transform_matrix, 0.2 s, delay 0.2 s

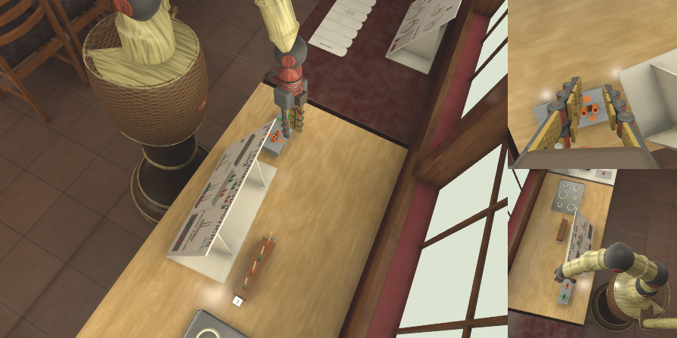R 539 -46 156, 21 -8 -98, -37 -93 0, 30. Base. Camera 607 -678 1021, -12 46 -88, 92 38 7
matrix: 0.906 -0.368 0.206 0.539 -0.360 -0.930 -0.080 -0.046 0.221 -0.001 -0.975 0.156; gripper: 0.030
base: 0.000 0.000 0.000

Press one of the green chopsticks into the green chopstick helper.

matrix: 0.743 -0.627 0.234 0.602 -0.597 -0.779 -0.191 -0.109 0.302 0.002 -0.953 0.171; gripper: 0.024
